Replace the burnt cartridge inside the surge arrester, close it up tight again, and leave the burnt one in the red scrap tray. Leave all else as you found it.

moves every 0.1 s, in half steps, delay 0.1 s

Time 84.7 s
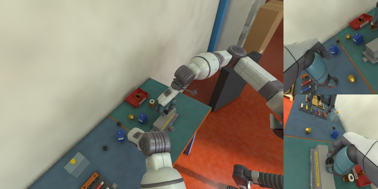C548 R520699389501600500406501465021t521536653i533579654m509577655e635665465 L483687330500600501575500434048t521489653i521396654m509446592e525665202

hold
hold
L500500500
R500502500
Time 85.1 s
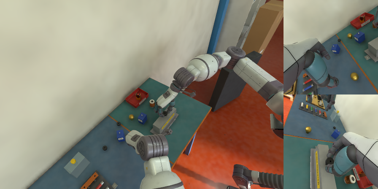C548 R519700389500600500406500465021t521536653i533579654m509577655e635666465 L482687328500600500575500434048t521489653i521396654m509446592e525665202

R500506500
R500512500
R500516500
R500518500
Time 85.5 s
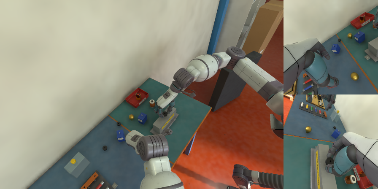C548 R519702389500600500406500465021t521536653i533579654m509577655e635667465 L482687328500600500575500434048t521489653i521396654m509446592e525665202

R500514500500510500500
R498508499500522500500
R500504497500538500500
R501504496501550498500
